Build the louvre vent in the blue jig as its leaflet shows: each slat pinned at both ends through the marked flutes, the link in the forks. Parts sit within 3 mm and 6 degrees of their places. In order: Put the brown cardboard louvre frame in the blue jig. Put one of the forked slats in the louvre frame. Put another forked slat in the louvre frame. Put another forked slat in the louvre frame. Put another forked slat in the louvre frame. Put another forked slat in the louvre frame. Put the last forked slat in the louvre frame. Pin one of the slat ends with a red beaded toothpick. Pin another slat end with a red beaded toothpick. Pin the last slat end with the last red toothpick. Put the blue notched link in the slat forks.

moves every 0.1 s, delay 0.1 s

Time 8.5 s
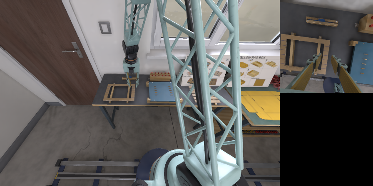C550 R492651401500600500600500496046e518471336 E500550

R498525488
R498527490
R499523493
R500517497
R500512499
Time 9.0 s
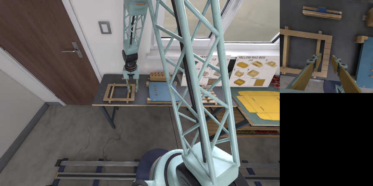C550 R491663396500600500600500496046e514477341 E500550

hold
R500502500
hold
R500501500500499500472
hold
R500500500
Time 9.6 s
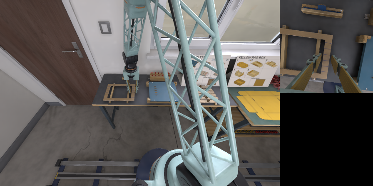C550 R491665396500600500600500497046e513478343 E500550

hold
hold
hold
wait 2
R500494500
R500486500
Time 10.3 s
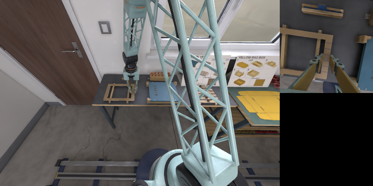C550 R491665396500600500600500497029e513478343 E500550

R501474500
R505466500
R517466500
R531473500
R549486500
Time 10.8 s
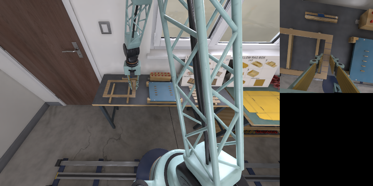C550 R495651396500600501600500497029e518470334 E500550

R561494499
R567499500
R568500499
R568501499
R568501499
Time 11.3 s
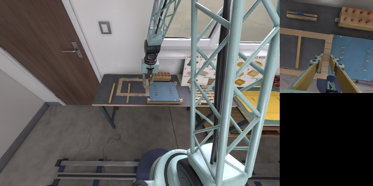C550 R527648395498600500600502497029e538465332 E500550

R568500499
R569500499
R569500500
R568501500
R563501499
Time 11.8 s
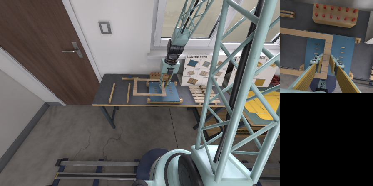C550 R563648394497600500600503497029e559463332 E500550

R558501499
R550503500
R541506500
R529511500
R520514500
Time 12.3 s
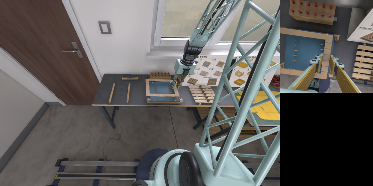C550 R589650393498600500600502497029e576465332 E500550

R510515500
R503511500
R500506500
hold
hold
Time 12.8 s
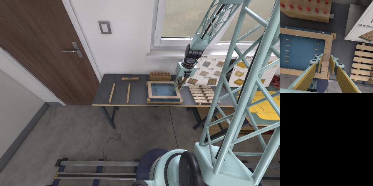C550 R593655393500600500600500497029e579468336 E500550

hold
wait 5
R501503501
R502506501
R501508501
R500508500
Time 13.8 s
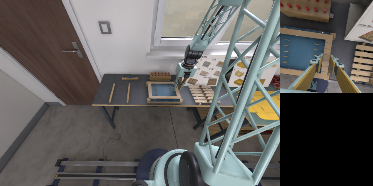C550 R593657393500600500600500497029e579469337 E500550

R500507500
R500507500
hold
hold
hold
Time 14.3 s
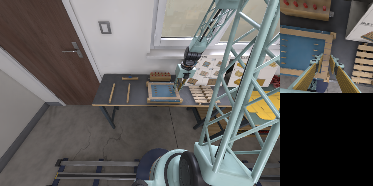C550 R593660393500600499600500497029e580471340 E500550

hold
hold
R500501500501500500510
hold
hold
hold
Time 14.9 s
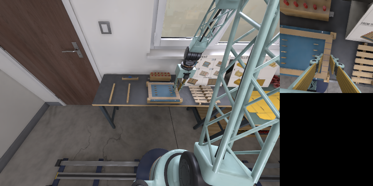C550 R593660393500600499600500497032e580471340 E500550

hold
hold
hold
hold
R500495500
R501488500500500500490
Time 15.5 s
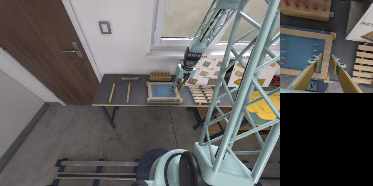C550 R593660393500600500600500497040e580471340 E500550

R504479501
R511475503
R525482507
R539491510
R553499514
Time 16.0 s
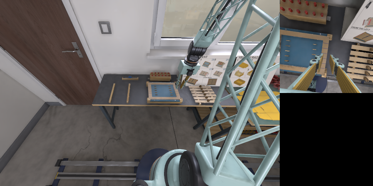C550 R598650395500600500600500497030e581466334 E500550

R560501516
R564502517
R564502516
R563501516
R560502516
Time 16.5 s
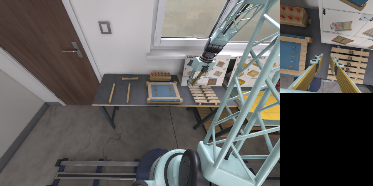C550 R628650402498600499600502497030e599473336 E500550

R553503514
R546504512
R536508509
R526511507
R514511504
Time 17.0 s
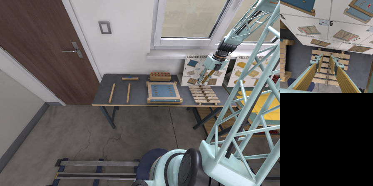C550 R654652408498600499600502497030e614482339 E500550

R506510502501500498500
hold
R500502500
hold
hold
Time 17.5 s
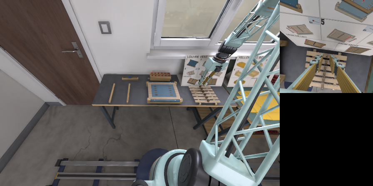C550 R658656409500600500600500497030e617484341 E500550

hold
hold
R501505500
R501510500
R501516500
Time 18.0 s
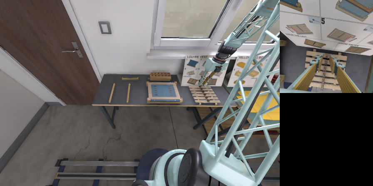C550 R658657409500600500600500497030e617485341 E500550

R501517499
R501515499
R501510500
hold
R500502500
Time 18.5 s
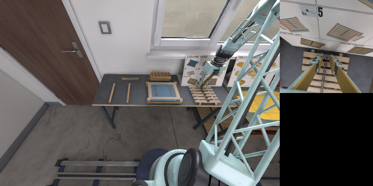C550 R659664409500600500600500497030e619489344 E500550

R500500499501500500470
R500500500
hold
hold
hold
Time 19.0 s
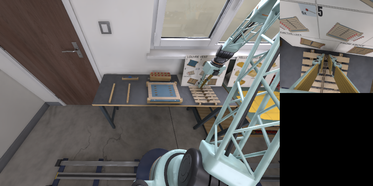C550 R659664409500600501600500497011e619489344 E500550

hold
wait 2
R500494500
R500487500
R499475500
R496467500
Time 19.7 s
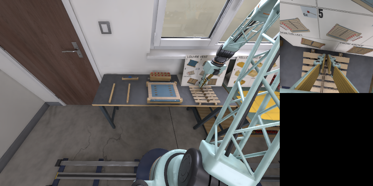C550 R659661409500600501600500497010e618487343 E500550

R484467500
R471474500
R454486500
R441494500
R434499501
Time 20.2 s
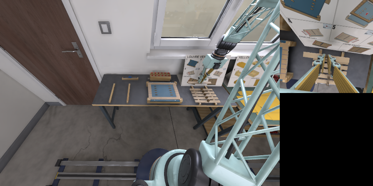C550 R647648409500600501600500497010e608477337 E500550

R433500501
R434500501
R434500500
R433500500
R433501501
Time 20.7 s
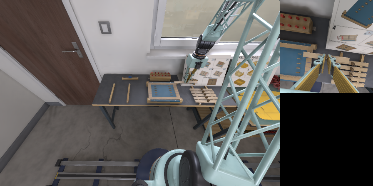C550 R613647410502600501600498497010e588471338 E500550

R434500501
R435500500
R440500500
R447502501
R457504500
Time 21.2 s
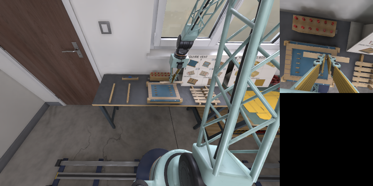C550 R580647411502600501600498497010e569469339 E500550

R466507500
R476512500
R484517501
R492516501
R498511500
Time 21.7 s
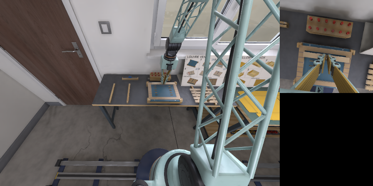C550 R563652411501600500600499497010e560471343 E500550

R500505500
hold
hold
hold
hold
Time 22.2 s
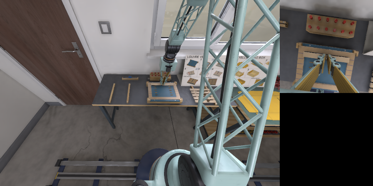C550 R562655411500600501600500497010e560473345 E500550

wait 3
R500501500
R500503500
R500505500
R500506500
R500506500
R500505500
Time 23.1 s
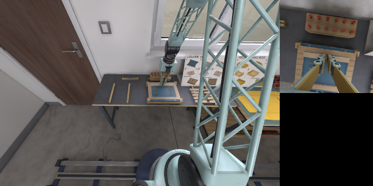C550 R562657411500600500600500497010e560474346 E500550

hold
hold
hold
R500500500500500500520
hold
hold
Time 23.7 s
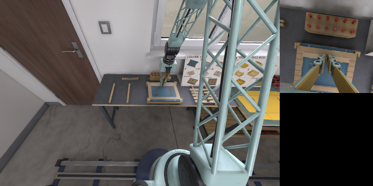C550 R562658411500600501600500497010e560474347 E500550

hold
hold
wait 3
R500495500
R501488500
R505478500
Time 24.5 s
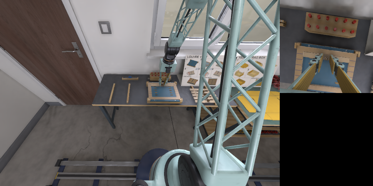C550 R562657411500600501600500497030e560474346 E500550

R513475499
R530480497
R546489496
R558498494
R563502493
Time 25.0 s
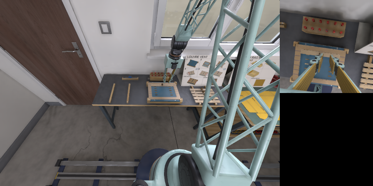C550 R574647410500600501600500497030e567468339 E500550

R566503493
R567503493
R567503494
R567503494
R566503494
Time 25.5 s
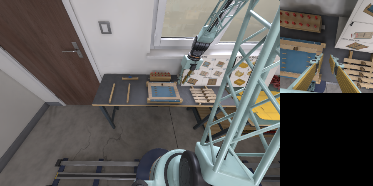C550 R607648406498600501600502497030e587470337 E500550

R566503493
R565504494
R562504493
R555504494
R547505496
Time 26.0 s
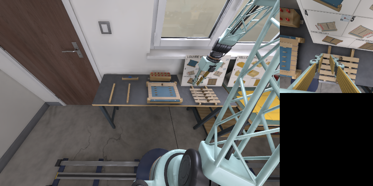C550 R641650402497600501600503497030e607475335 E500550

R536509497
R527512498
R515512498
R506510500
R501505500
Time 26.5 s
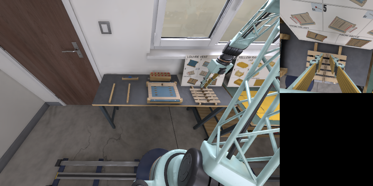C550 R658654400498600501600502497030e617480335 E500550

hold
hold
hold
hold
R500504500
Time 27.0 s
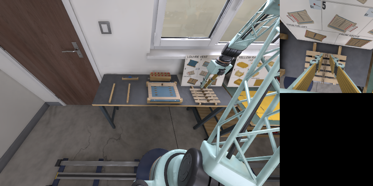C550 R659656400500600501600500497030e617481336 E500550

R500510500
R500516500
R500518500
R500516501
R500510500
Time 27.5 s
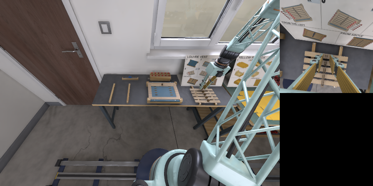C550 R659661400500600500600500497030e619484338 E500550

R500504500
hold
hold
R500500500500500500470
hold
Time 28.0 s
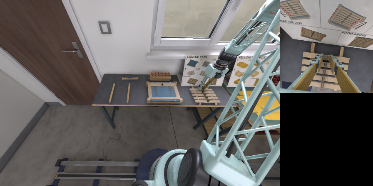C550 R659664400500600501600500497030e620485340 E500550

hold
hold
hold
hold
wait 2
R500494500
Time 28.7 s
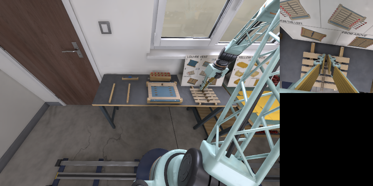C550 R659664400500600501600500497010e620485340 E500550

R500487500
R499475499
R496467500
R484467500499500500500
R470474501
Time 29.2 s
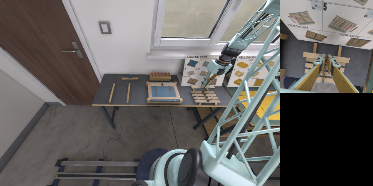C550 R657653400500600501600500497010e617480335 E500550

R453486502
R441493502
R435500502
R434500502
R433500502
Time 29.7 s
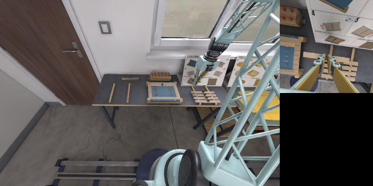C550 R630647401502600500600498497010e600471334 E500550

R433500502
R433500502
R434501502500500503500
R434500501
R435500501
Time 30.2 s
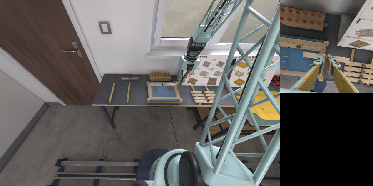C550 R596648403502600500600498497010e580468335 E500550

R440500502
R447501502
R456503502
R465507501
R475513501
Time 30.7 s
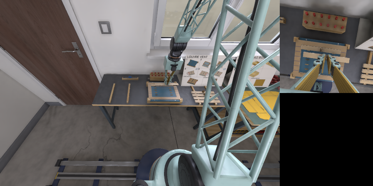C550 R568648404502600500600498497010e563466337 E500550

R484517501
R493515501
R498511500
hold
R500502500
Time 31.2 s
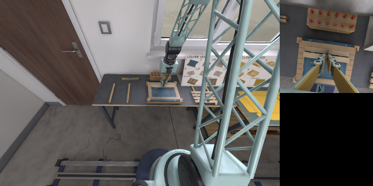C550 R562655405500600500600500497010e560470342 E500550

hold
hold
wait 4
R500501500
R500503500501500500500
R500505500
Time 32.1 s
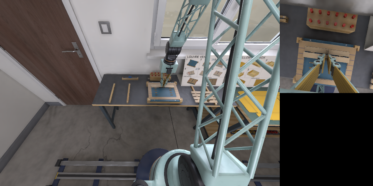C550 R562655405500600500600500497010e560470342 E500550

R500506500
R500506500
R500505500
hold
R500501500
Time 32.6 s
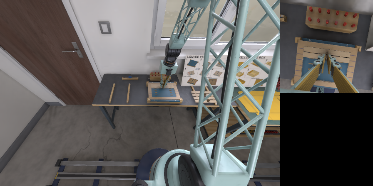C550 R562658405500600501600500497010e560472344 E500550

hold
hold
R500500500500500500520
hold
hold
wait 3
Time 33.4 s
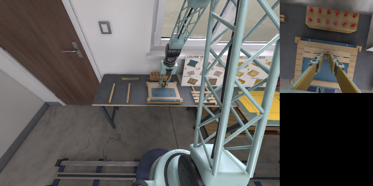C550 R562658405500600501600500497030e560472344 E500550

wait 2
R500494500
R501488500
R506479499
R514475499
R530479497
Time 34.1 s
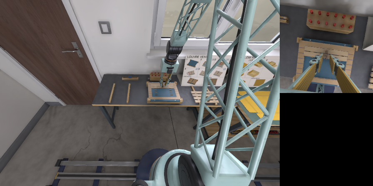C550 R564652404500600502600500497030e560469340 E500550

R545489495
R558498493
R564501492
R567503492
R567503491
